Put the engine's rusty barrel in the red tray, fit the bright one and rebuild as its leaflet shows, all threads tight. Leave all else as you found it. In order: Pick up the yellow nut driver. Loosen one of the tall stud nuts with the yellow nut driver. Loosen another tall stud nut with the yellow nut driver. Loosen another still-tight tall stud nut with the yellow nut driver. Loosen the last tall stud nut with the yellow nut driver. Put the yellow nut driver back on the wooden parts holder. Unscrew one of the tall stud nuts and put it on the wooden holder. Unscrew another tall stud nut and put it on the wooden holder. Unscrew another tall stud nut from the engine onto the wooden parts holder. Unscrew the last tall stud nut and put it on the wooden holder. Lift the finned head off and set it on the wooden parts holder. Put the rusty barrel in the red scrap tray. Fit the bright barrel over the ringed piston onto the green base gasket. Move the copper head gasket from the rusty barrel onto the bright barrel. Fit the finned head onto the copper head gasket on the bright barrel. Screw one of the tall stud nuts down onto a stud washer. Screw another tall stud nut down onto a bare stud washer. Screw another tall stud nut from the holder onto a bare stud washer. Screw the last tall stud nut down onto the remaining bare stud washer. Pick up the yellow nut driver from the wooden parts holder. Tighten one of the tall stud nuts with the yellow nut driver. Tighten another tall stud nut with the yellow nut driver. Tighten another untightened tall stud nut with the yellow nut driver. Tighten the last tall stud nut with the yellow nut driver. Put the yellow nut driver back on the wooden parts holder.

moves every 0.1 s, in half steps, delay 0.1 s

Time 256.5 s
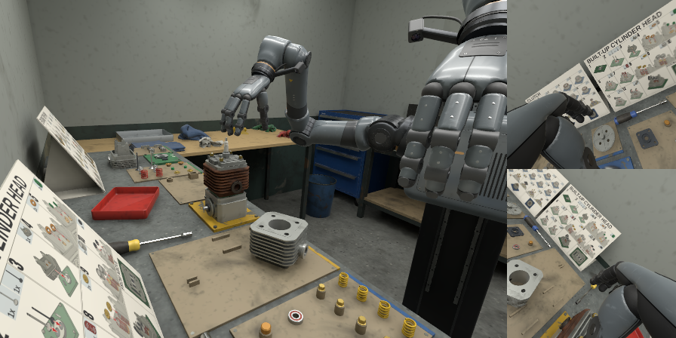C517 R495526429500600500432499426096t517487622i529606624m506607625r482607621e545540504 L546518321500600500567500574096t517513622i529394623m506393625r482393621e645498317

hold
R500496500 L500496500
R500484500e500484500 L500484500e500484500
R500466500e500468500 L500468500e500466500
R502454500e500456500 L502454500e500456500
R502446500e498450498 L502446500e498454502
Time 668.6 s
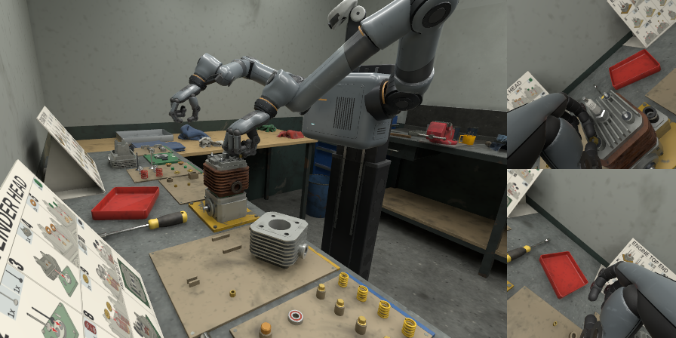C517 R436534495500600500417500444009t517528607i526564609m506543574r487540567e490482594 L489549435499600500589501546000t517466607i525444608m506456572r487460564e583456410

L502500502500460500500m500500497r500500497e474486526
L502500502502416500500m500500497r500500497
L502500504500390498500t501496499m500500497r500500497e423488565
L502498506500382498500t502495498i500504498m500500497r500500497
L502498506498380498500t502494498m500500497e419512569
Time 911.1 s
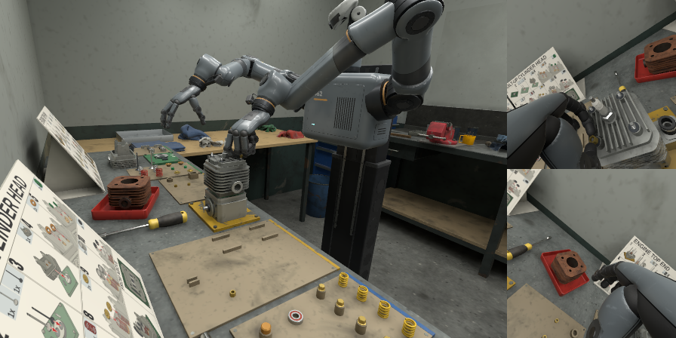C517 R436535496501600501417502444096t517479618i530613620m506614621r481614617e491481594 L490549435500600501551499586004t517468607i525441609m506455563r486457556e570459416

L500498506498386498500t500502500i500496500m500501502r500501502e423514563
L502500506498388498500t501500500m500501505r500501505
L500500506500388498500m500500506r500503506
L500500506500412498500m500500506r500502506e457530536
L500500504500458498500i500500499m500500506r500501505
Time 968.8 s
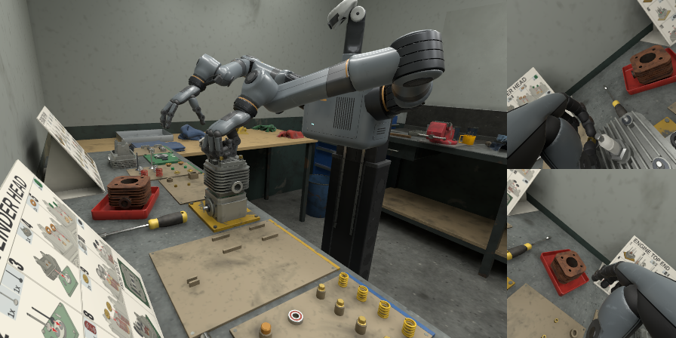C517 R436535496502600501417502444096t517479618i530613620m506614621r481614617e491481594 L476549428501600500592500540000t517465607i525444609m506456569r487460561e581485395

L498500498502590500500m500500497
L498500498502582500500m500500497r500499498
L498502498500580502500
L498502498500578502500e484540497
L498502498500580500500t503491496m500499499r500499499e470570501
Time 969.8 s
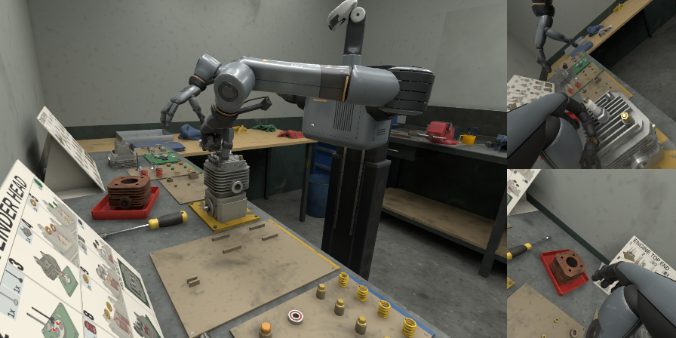C517 R436535496502600501417502444096t517479618i530613620m506614621r481614617e491482594 L475549429500600500551500414000t517465607i525444609m506455564r487458557e573501397

hold
L500502498500496498500t501495498i499507496r500499500
L500502498500486498500t501498499i500502499
L500502496500454500500t500501500i500499500r500501500
L500502494500420500500t500501500r500501500
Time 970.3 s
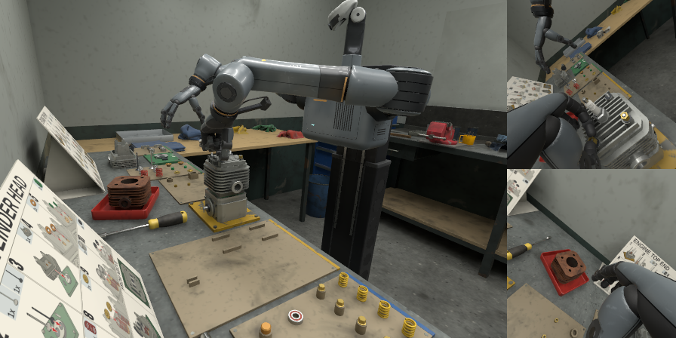C517 R436535496502600501417502444096t517479618i530613620m506614621r481614617e491482594 L475549429501600500557500418000t517465607i525444609m506455564r486457557e576500395

L504500498500412500500t500502500i500498500
L504498500500416502500t500503500i500498500
L504500500500416500500t500505500i500494499m500500502r500500502
L502500500500416500500t500503500m500501505r500501505e510502495
L502500500500412502500m500500506r500501505
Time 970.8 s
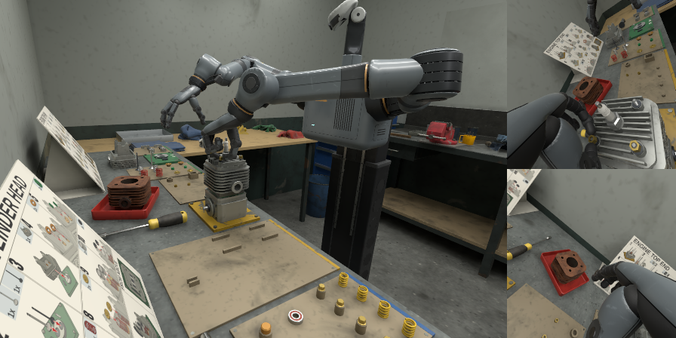C517 R436535496502600501417502444096t517479618i530613620m506614621r481614617e491481594 L476549428501600500599499484006t517469607i525439609m506455565r487458558e585493393

L502500500500406502500i500499500m500500506r500501506
L504502502500404500500i500501500m500500506r500500505
L502500504500402500500r500500504
L500500504498416500500e442494529
L500498502498454498500m500500501
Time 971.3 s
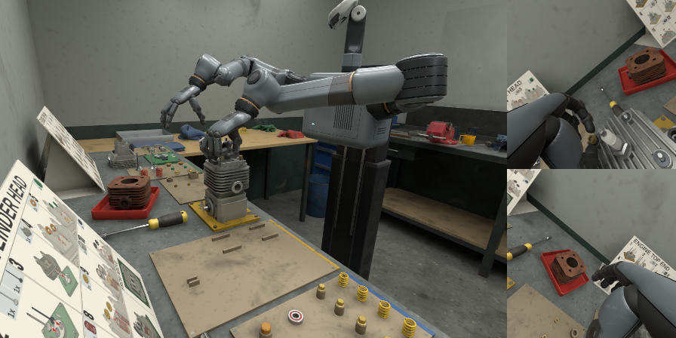C517 R436535496501600501417502444096t517479618i530613620m506614621r481614617e491481594 L477549428499600501576500565007t517470607i525437609m506456574r487460566e574494397

hold
hold
hold
hold
Lt501499500i500502500
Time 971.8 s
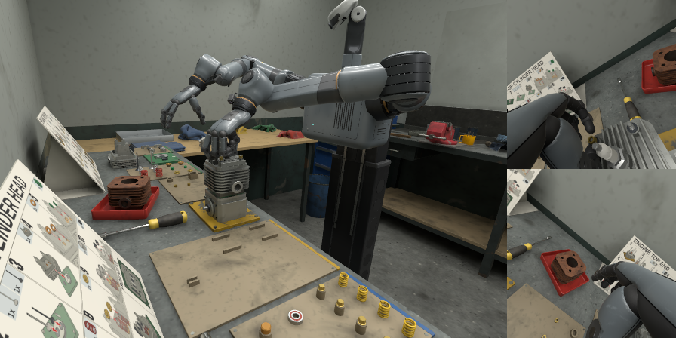C517 R436535496501600501417502444096t517479618i530613620m506614621r481614617e491481594 L477549428500600500568500574007t517470607i525438609m506456574r487460566e572494398

L500502502t501496500i500505500
hold
Lt500496500i500505500
Li500501500
Lt500497500
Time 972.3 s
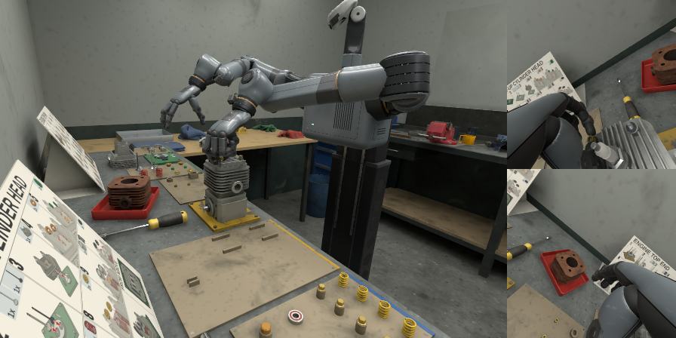C517 R436535496502600501417502444096t517479618i530613620m506614621r481614617e491481594 L477549428500600500568500573000t517466608i525442609m506456574r487460566e572494398

Lt500499499i500504498
L500500500500502500500t501496497i500508496m500500497r500500497
L500500498500504500500t501493496i499510494
L502500500500512500500m500500497r500500497
L500498500500544500500t501494498i500507497m500500497r500500497
L500498498500578500500t501494498i499508496m500500497
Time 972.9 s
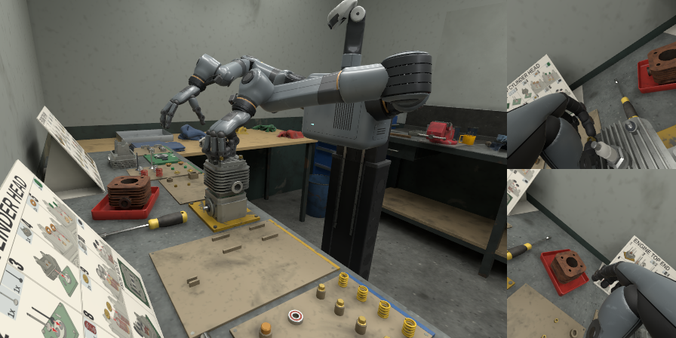C517 R436536496502600501417502444096t517479618i530613620m506614621r481614617e491481594 L476549428501600500578499562000t517465606i525444609m506456571r487459562e575494396

L500498498500596502500t502493497i499508495m500500497r500500497e556500475
L500500498500598502500t502492496i499510494m500500497r500500497
L498500498502594500500m500500497
L498500498502590500500t502492497m500500497r500499498
L498500498500586502500m500500497r500499498
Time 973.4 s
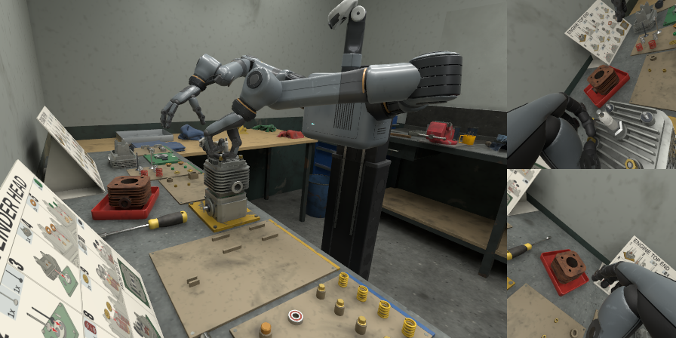C517 R436535496502600501417502444096t517479618i530613620m506614621r481614617e491481594 L476549429501600500598499480000t517465607i525444609m506456566r487459558e584494392

L498498498500586502500
L496500498500588500500e459550511
Re500500500 L496500498502594500500m500499499r500499499
L498500500502580500500
L498500500502542500500
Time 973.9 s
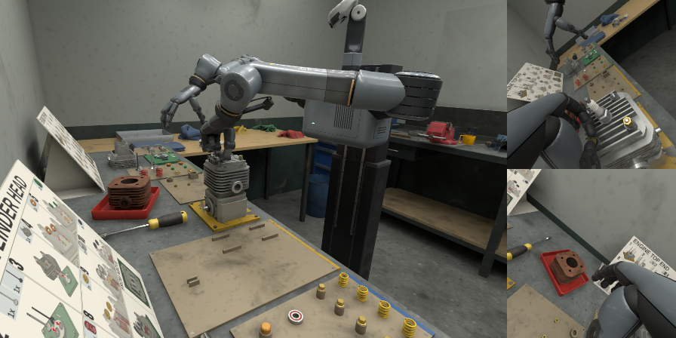C517 R436536496502600501417502444096t517479618i530613620m506614621r481614617e491481594 L476549429500600500554500416000t517465607i525444609m506455563r486458556e574504396

hold
L500500498500502500500
Lt502493497i499508496
Lt502494497i499507496
L498500498500498500500t501497499i500504498
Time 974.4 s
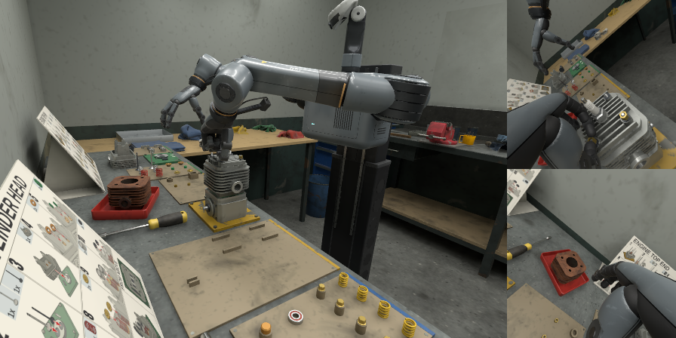C517 R436535496502600501417502444096t517479618i530613620m506614621r481614617e491481594 L476549429500600500549500413000t517465607i525445609m506455563r486458556e572504397

L498500498500494500500t500499500i500501500
L498502498500474500500t500501500i500499500
L500502496500438500500t500502500i500498500e542476476
L502502496500414500500t500502500i500497500
L506498498500408500500t500503500i500497500
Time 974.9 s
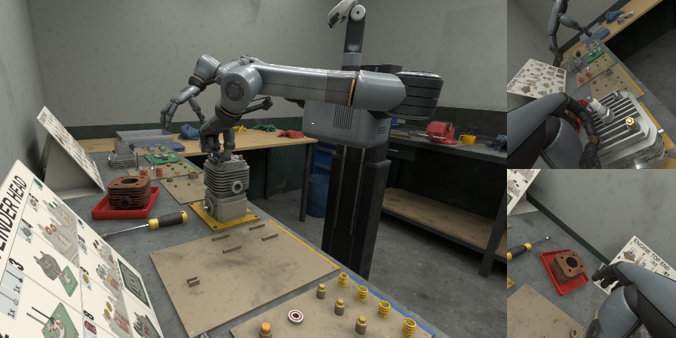C517 R436535496502600501417502444096t517479618i530613620m506614621r481614617e491480594 L475549428501600500580499440002t517467607i525442610m506455563r486458556e580500393

L506500501500410500500i500496499
L504500502500410502500e516508495
L502500500500406502500i500497500m500500501r500500501
L502500500500404500500m500501505r500501505
L502498502498402500500m500502507r500503506
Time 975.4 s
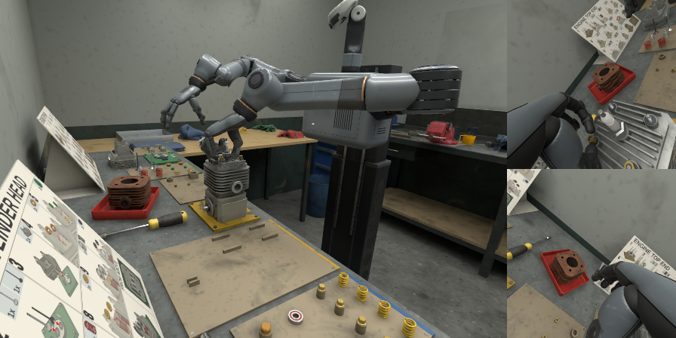C517 R436535496502600501417502444096t517479618i530613620m506614621r481614617e491481594 L476549428501600501598499522007t517470607i525437609m506455565r487458558e583500392

L502500502498402500500m500501508r500502507e446500523
L502498504498410500500m500500506r500501505
L502498502498446500500m500500504r500500504
hold
L502500498498498498500m500500501
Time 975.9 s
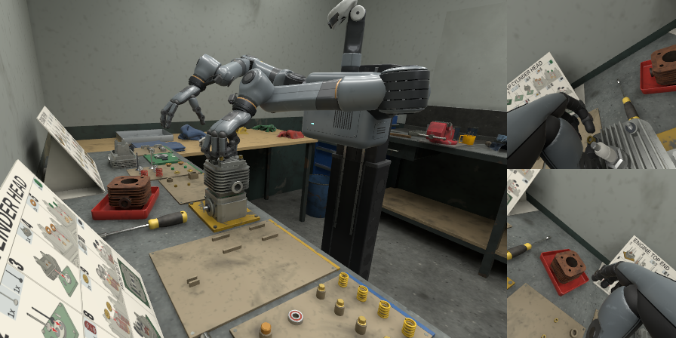C517 R436536497502600501417502444096t517479618i530613620m506614621r481614617e491481594 L477549428499600501568500574007t517470607i525437609m506457574r487460566e573500397

hold
Lm500500501
Lt501497500i500504500
Lt501496500i500505500
Lt500496500i499505499
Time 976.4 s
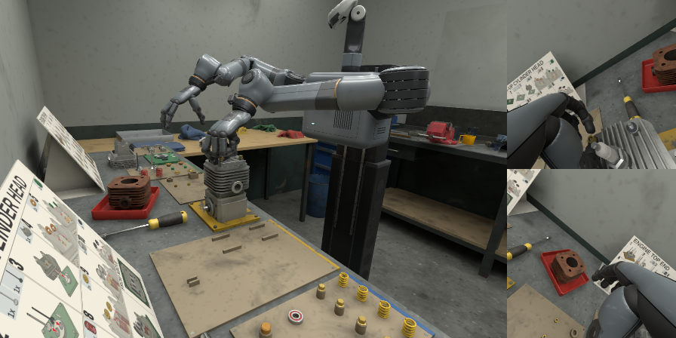C517 R436535496502600501417502444096t517479618i530613620m506614621r481614617e491481594 L477549428500600500568500574003t517468607i525440609m506457575r487460566e572500397

Lt500497500i500505499
Li500501500
Lt501500499i500502499m500500499
Lt501496497i500506496m500500497r500500498
L500500500500502500500t501493496i499509495r500500497
Lm500500497
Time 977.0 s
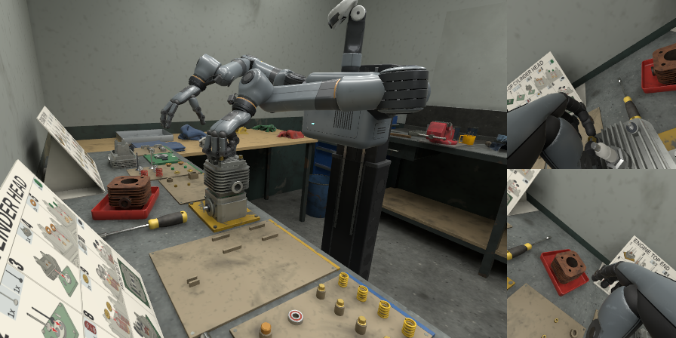C517 R436535496502600501417502444096t517479618i530613620m506614621r481614617e491481594 L477549428500600500568500573000t518465606i525443608m506457573r487460565e572500397

L502500500500504500500t501492497i499509495m500500497r500500497
L502500500500514500500m500500497r500500497
L502500498500548500500t502492497m500500497r500500497
L500500498500580500500m500500497r500500497e556496473
L500500498500596500500t502493497i499508496m500500497
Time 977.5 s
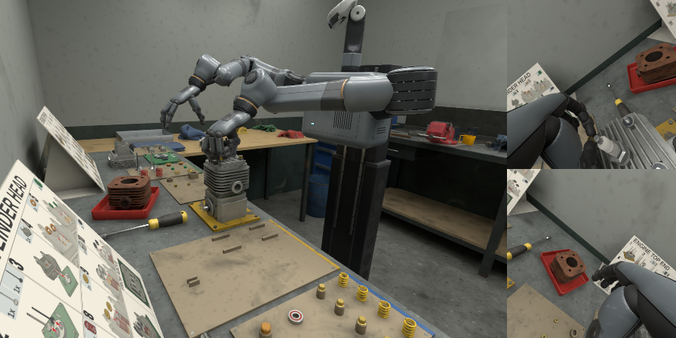C517 R436536496502600501417502444096t517479618i530613620m506614621r481614617e491481594 L476549428500600500589500546000t517465606i525444608m506456568r487460560e579500394

L498500498502598500500t502492497i499509495m500500497r500499497
L498500498502594500500m500500497
L498500498500592502500m500499498
L498500500500590502500r500499499
L496500500502590500500
